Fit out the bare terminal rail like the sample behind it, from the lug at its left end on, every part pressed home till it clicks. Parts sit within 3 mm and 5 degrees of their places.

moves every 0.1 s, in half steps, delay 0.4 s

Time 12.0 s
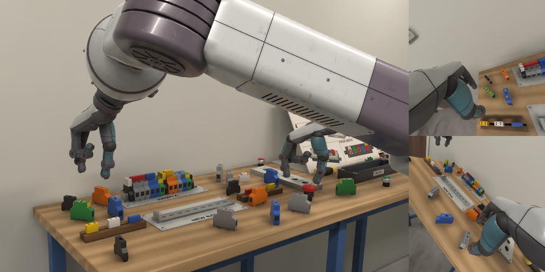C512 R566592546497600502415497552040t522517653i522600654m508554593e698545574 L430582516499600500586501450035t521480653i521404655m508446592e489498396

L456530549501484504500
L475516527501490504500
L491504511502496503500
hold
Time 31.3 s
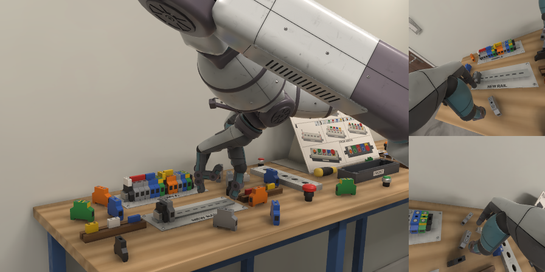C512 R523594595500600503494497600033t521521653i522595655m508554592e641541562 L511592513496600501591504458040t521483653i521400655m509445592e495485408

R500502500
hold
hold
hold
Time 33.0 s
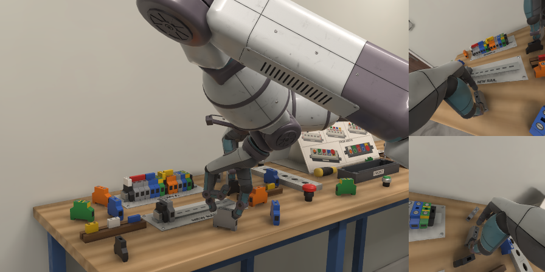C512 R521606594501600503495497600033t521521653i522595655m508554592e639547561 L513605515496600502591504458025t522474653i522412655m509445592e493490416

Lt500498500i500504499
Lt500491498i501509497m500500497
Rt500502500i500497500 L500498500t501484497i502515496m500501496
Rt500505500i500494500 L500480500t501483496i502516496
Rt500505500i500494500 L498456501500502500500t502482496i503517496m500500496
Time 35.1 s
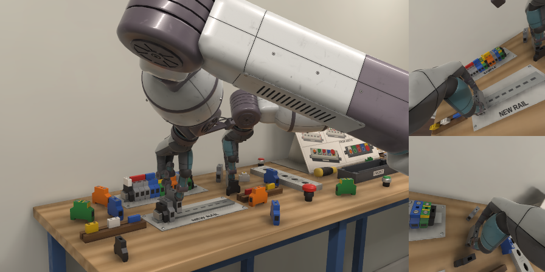C512 R521606594501600503495497600018t521530653i524582655m509555585e639547561 L480599529497600503562504421019t521471653i523418655m509445579e489498401

Rm500501498 L499506498498500501500
L495514496497502502500
L492520496
L496520498498500501500
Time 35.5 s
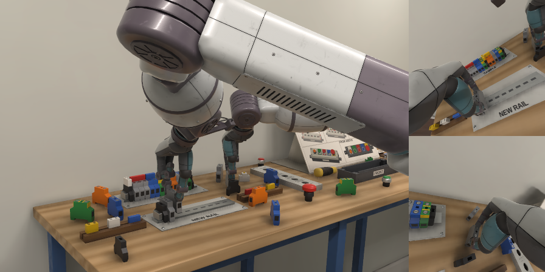C512 R522606594501600503495497600018t521530653i524582655m509555581e639547561 L480599529497600504562505421019t521471653i523418655m509445579e489498401

L499522498
L500526500
L499530498
L499542498
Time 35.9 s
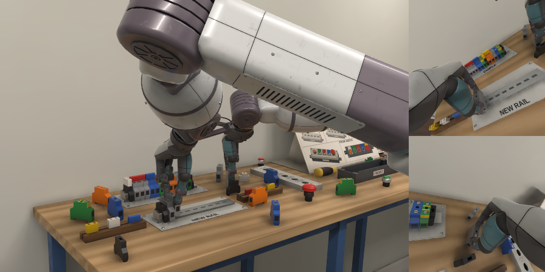C512 R522606594501600503495497600019t521530653i524582655m509556579e639547561 L479602529496600502561504421019t522471653i523418655m509445579e489499402

L496548498
L498550497
L496540498
L496524498
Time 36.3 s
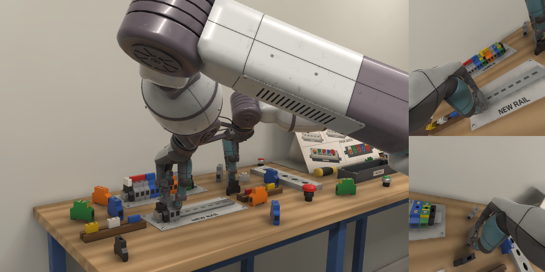C512 R522605594501600503495497600019t521530653i524582655m509556579e639547561 L479604529495600502561505421019t521471653i523418654m509445579e488500403

L496510498
Rt503517496m500500499 L499498498
L499494498
L500494500
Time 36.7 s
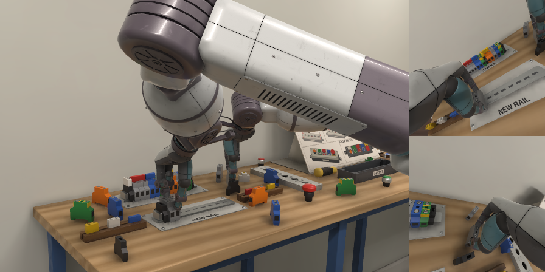C512 R522605593501600504495497600019t521530653i524582655m509556579e639547561 L479604529495600503561505421019t521471653i523419654m509445579e488500403

hold
hold
L500500500t500491498i501509498
L500502500t500499500i500500501
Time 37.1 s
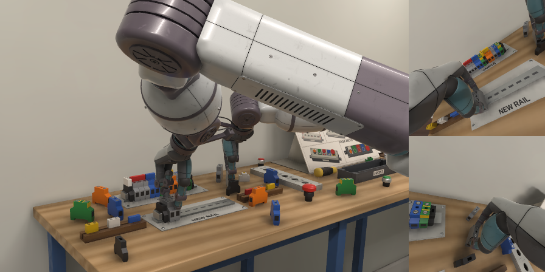C512 R522606594501600503495497600019t522530653i524582655m509556578e639547561 L479604529496600502561504421019t522471653i523418654m509445579e488500402

Lt500501500i500499500
R500496500 L499496498
R500474500 L499476498t500501500i500499499
R498448497 L493454500502500499500
R491418480500494500500e496456498 L463438496505500494500t500504500i499495500m500500501
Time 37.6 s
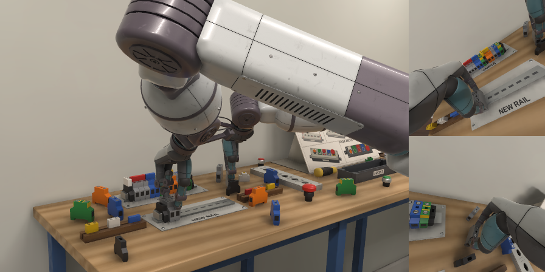C512 R522606594501600503495497600019t523530653i524582655m509556578e639547561 L479604529496600502561504421021t522472653i523417655m509445579e488500402

R478408457500488500500e490448492 L427440489510500486500t500507500i499490500m500501507
R456432426500482500500e475464485 L395468485516500477500t500510500i499487500m500500507
R438472399500474500500e465488480 L375498484518500473500t500508500i499489500m500500507
R433502388500470500500e461500478 L367518482518498473500t500504500m500500507
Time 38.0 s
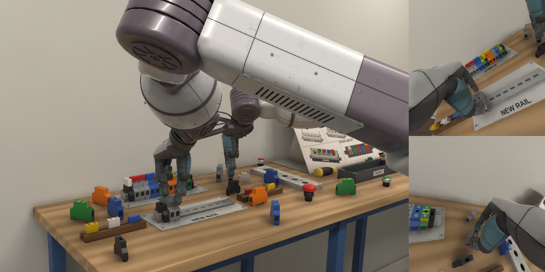C512 R521599593501600503494497600019t523530653i524582655m509556578e638542561 L478597529497600503561504421023t522474653i523416654m509445579e489498398

R433500388500470500500e455496473 L374514486519498478500m500501506
R436500389500470500500e453498469 L404508488515498483500m500500504
R437498386500470500500e450500466 L436504491511498488500m500500502
R437500386498470501500e449504465 L468502495
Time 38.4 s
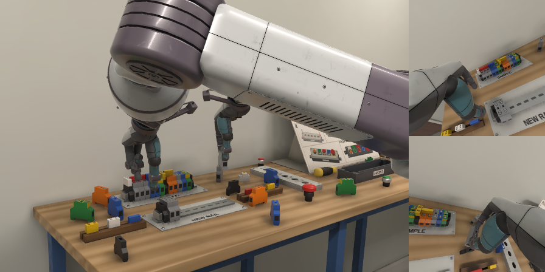C512 R511587576500600504478497598019t523530653i524582655m509556578e632537557 L455591526513598513562503421039t521483653i522402654m509445587e486509389

R437506390498472501500e454506464 L490502500504500499500
R447528408498476501500e455516466
R457548430500482500500e462526470 L503500501500500500500
R472560459498490501500e478532481
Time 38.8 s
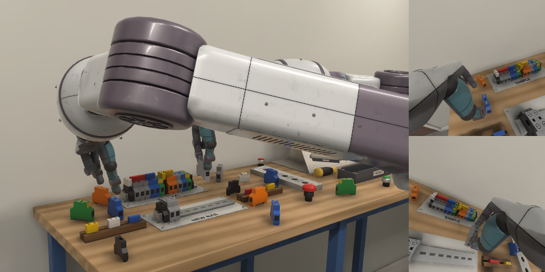C512 R497587552500600504457496590019t523530653i524582655m509556578e621537550 L437593524525594523563502423040t522484653i521401654m509446592e484518388

R486554483
R495530496
L500500500
hold
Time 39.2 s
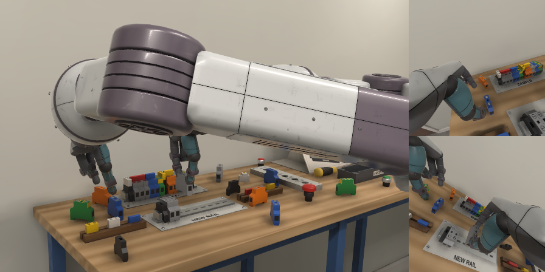C512 R486594533500600504443497582019t523530653i524582655m509556578e613542543 L437593524525594524563503422040t522484653i521401654m509446592e484518388

hold
hold
hold
R501500502
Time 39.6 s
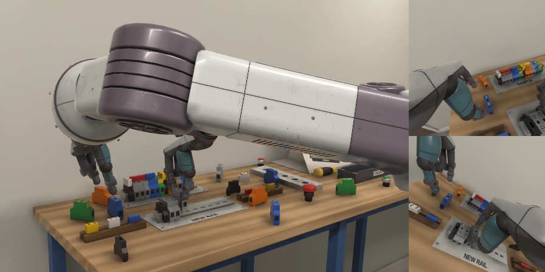C512 R485600532499600503443497582019t523530653i524582655m509556578e613544543 L437593524525594524563503422040t522484653i521401654m509446592e484518388

hold
hold
R498498501
hold
R500500500
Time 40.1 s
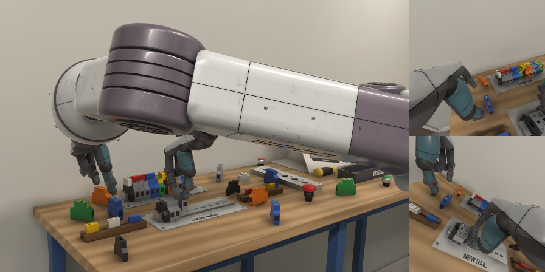C512 R485600532499600503443497582019t523530653i524582655m509556578e613544543 L437593524525594524563503422040t522484653i521401654m509446592e484518388

R499506498 L505508504t500496500i500503500
R495516496499500503500 L511522509t500495500i500505500
R494522495 L516532513500498500500t500495500
R495522496 L517538515t500496500i500505500
R499522498498500501500 L517536515t500496500i501504500
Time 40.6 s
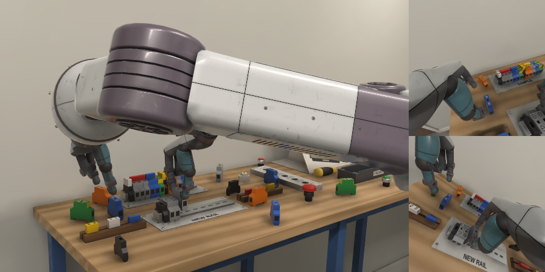C512 R485600532499600503443497582019t523530653i524582655m509556578e613544543 L437593524525594524563503422040t522484653i521401654m509446592e484518388

R500526500 L515534511i501504500
R500538500 L511526509t500496500i501504500
R500550500t501516497i502481495e496518498 L506520508t500496500i500504500
R500556500 L499514506t500496500i500504500
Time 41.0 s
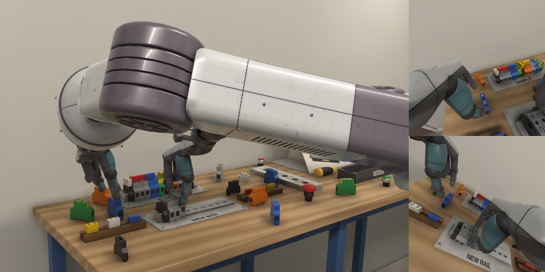C512 R484603531497600503443496582019t522530653i524582655m509556578e612547543 L440600527525594524564503423031t522478653i522407654m509446592e483518392

R498558501 Lt500496500i500504500
R499548503 Lt500496500
R499532503 Lt499496500i500504500
R499518503 L495506503t499500500
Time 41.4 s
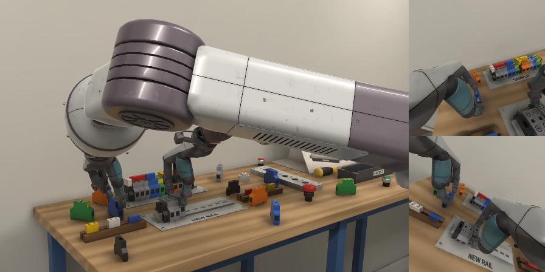C512 R484604531497600501443497582018t521532652i523586655m509556578e612548543 L443604528524594524564503423025t522474653i522411654m509446592e483518394

R501506502 Lt500497499i500502500
R501502502 Lt501490497i501508498m500500497
R500504500 Lt501483496i502514496m500501496
Lt501483496i502515496
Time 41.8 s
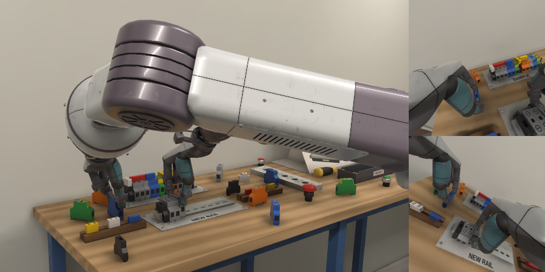C512 R484604531497600501443498582018t521532652i523586655m509556578e612548543 L443604528524594524564503423020t522471654i522415655m509446592e483518393

Lt501483496i502515496m500500496
Lm500500496
R500500500 Lm500500496
R501490502 Lm500500496
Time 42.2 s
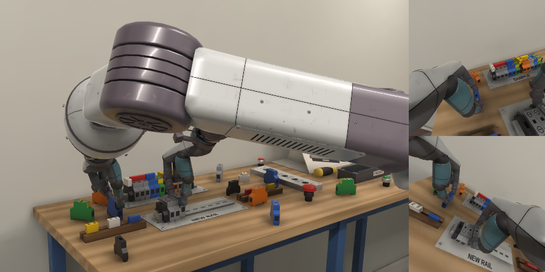C512 R484604531497600502443497582018t521531653i523583655m509556578e612548543 L443605528524594524564503423017t521469653i523416654m509446589e483518393

R506482501501502502500t501517496i502483496e506484505
R509478503499502503500 Lm500500496
R511484502
R507492503498502501500
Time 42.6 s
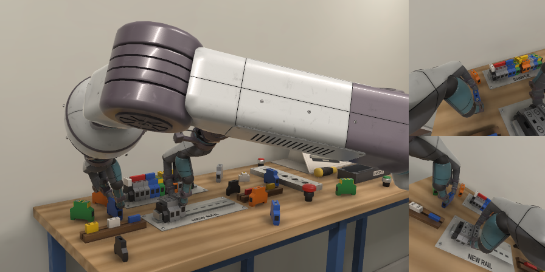C512 R484603531497600502443497582019t521530653i523583655m509556578e612547543 L443605528525594524564503423017t521469653i523416654m509446585e483518393

R500498500 Lt502483496m500498498
R497500499500500500500
R499500498
hold
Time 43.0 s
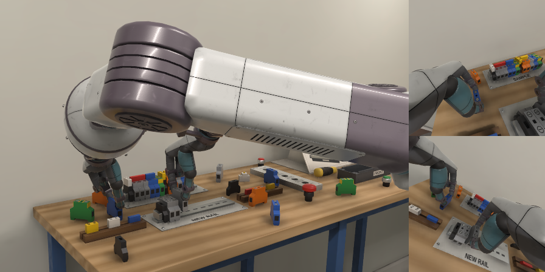C512 R486600532496600502444496583019t521530653i523583655m509556578e614545545 L443605528525594524564503423017t521469653i523416654m509446580e483518393

hold
hold
R501500497
hold
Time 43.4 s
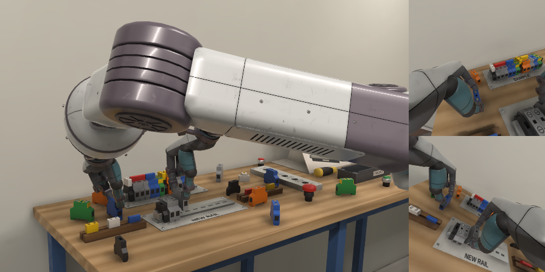C512 R485600532496600502444496583019t521530653i523583655m509556578e614545544 L443605528525594524564503423018t521469653i523416654m509444579e483518393

hold
hold
R494512499498500501500
R489522498498498504500
R492524498
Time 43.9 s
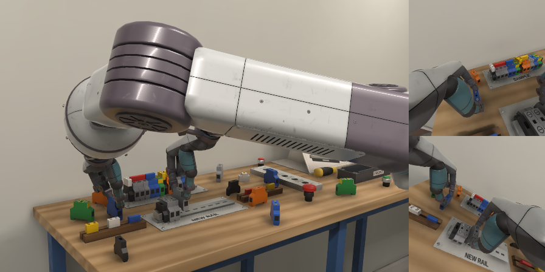C512 R486600531496600502444496583019t521530653i523583655m509556578e614545544 L443605528525594524564503423018t521469653i523416654m509444579e483518393

R497520499
R500522500
R500528500e496510498
R498536501e499512498
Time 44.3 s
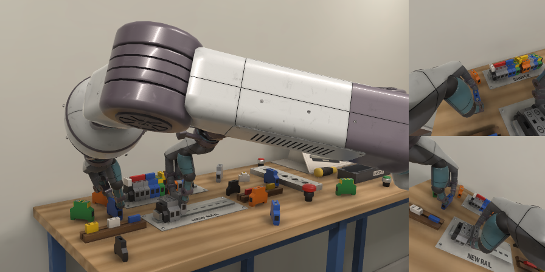C512 R484603531494600500444496582019t521530653i523583655m509556578e614548544 L443605528525594524564503423018t521469653i523416654m509444579e483518393

R498546501t502517496i503482495
R499550503
R498548504t502515497i502484496
R498534504t502510498i502489497m500500501
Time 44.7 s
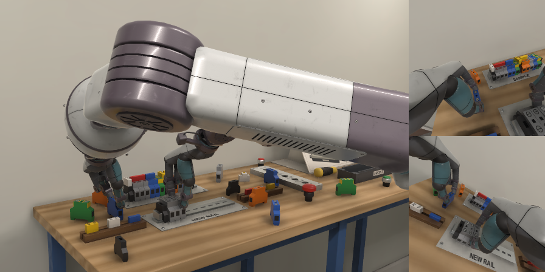C512 R484605531493600501444495583019t521530653i523582655m509556578e614549544 L443604528524594524564503423018t521469653i523416654m509444579e483518393

R498520501t501505500i501494499m500500503
R498508501m500499505
R498496501m500499505
Rt501507499i501493499m500499504
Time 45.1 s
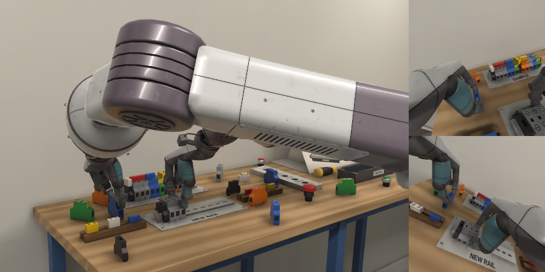C512 R484605531493600501444495582019t521530653i523583655m509556578e614549544 L443604528524594524564503423018t521469653i523416654m509444579e483518393

R500498500t501510498i501491498
Rt501511498i501490498
Rt501512498i501489498m500501499
Rt501509498i501491498m500500499 Lt503483496
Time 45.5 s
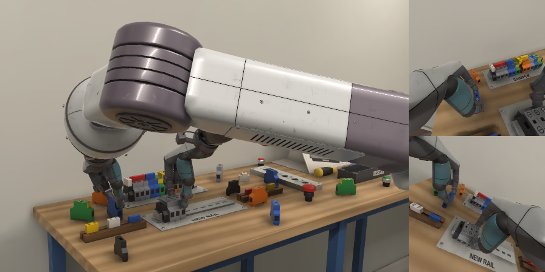C512 R484605531494600500444496583020t521528653i523582655m509554584e614549544 L443605529525594524564503423018t521469653i523416654m509444579e483518393

R501500502t500503499i500497499
R501502502t500499500i500501500m500499501
Rm500500501
R500496500t500499500i500501500 L500498500
R500476500t500499500i500501500e497480499 L500478500
R504452502t500497500i500503500e506468505 L501450502
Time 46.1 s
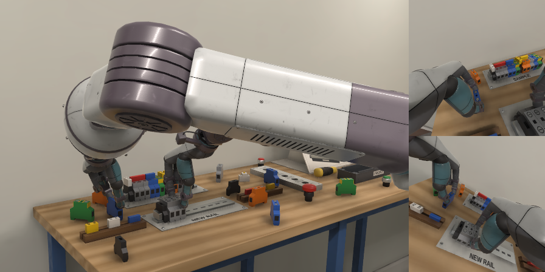C512 R484605531494600501444496582020t521528653i523583655m509554584e614549544 L443605528525594524564503423018t522469653i523416654m509444579e483518393

R527430511500494500500t500494500i499508500m500500502e529462524 L512416504
R556428522500486500500t501492500i499511500m500499504e556464547 L532402505498500501500
R586452538500478500500t501490500i499512500m500500506e593478569 L570422510
R609486546499472498500t500493500m500500505e616498578 L603458517
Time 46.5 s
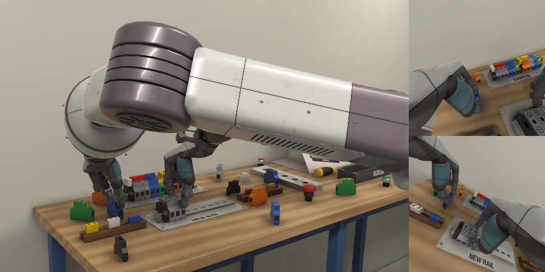C512 R484602531494600501444496583023t521526653i523584655m509554585e614545545 L442602529525594524564503423018t523469653i523416654m509444579e484516392

R618502552499470498500t500497500e632508577 L620486523500502500500
R618506552499470498500m500500502e636510567 L624496522
R619506550501470497500t500501500e635512556 L623504517499502498500
R618506548501470497500e638512546 L615508516e508474519
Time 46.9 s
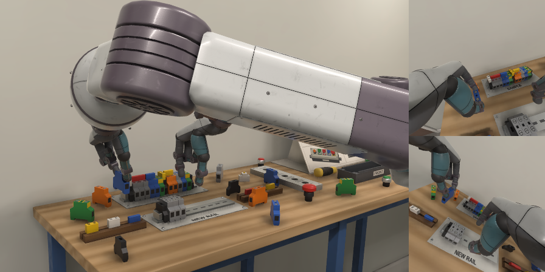C512 R498590536494600501434495575038t521517653i522597655m509554590e632541557 L453585530524594524564503423018t523469653i523416654m509444579e486508389

R618506548499470498500e640510538 L583534508499502498500t501484496e500496517
R617508551499470498500e643510528 L545562498e493514515
R617506551501470497500e642508519 L511564495e491520511
R617506551501470497500e638508510 L495552493e492520506
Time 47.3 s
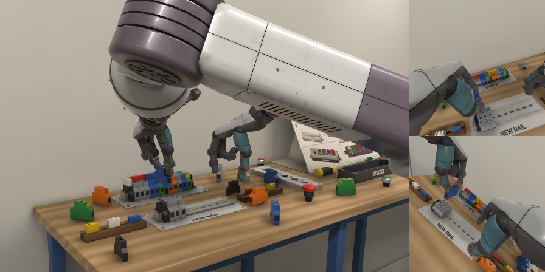C512 R522590547495600501419495559040t521516653i522599655m509554593e661543570 L479584534524594524563503422018t523469653i523416654m509444579e489500391

R619504550499470498500e636510501 L494530495e496512501
R619504550499470498500e632508495 Le497504499
R619506550499470498500e626508486
R619506550499470498500e617508480
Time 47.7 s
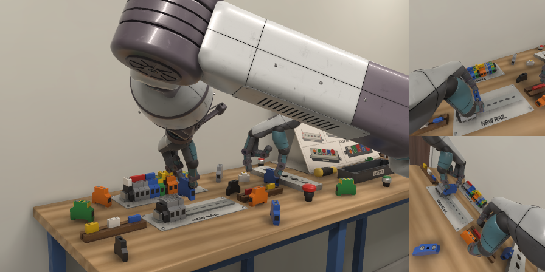C512 R547592558495600501408495540040t521516653i522599655m509554593e691545574 L488596534525594523562503422018t523469653i523416654m509444579e487504394

R617506551501468497500e614510475
R616506549501468497500e605510472
R615506548499470498500e595510469
R609506546499474498500e585510469
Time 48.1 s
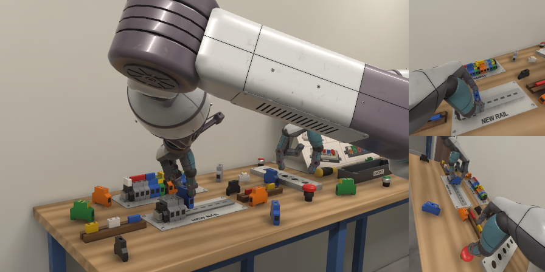C512 R573592568496600500402496519040t521516653i522599655m509554593e718546572 L487598534525594523562503422018t522469653i523416654m509444579e487504394

R585502539499480498500
R559504525499484498500
R530504511
hold
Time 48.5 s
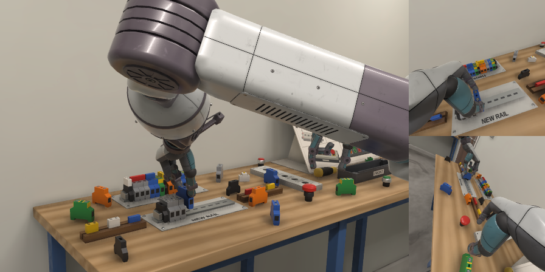C512 R597593578496600500400496496040t521516653i522599655m509554593e739548565 L487598534525594523562503422018t522469653i523416654m509444579e487504394

hold
hold
R500514500502500499500t500502500i500498500 L495510496
R500528500502502499500t500505500i500495500 L490520492501500502500
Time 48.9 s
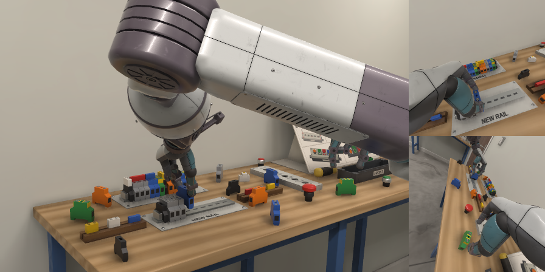C512 R608594583496600500401496487040t521516653i522599655m509554593e744550563 L487598534525594523562503422018t522469653i523416654m509444579e487504394

R499538498 L493524493
R498538497t500504500i500494500 L498522497
R499536496t500504500i500493500e503508498 L500526500
R501530497t500504500i501493500e502502499 L500530500
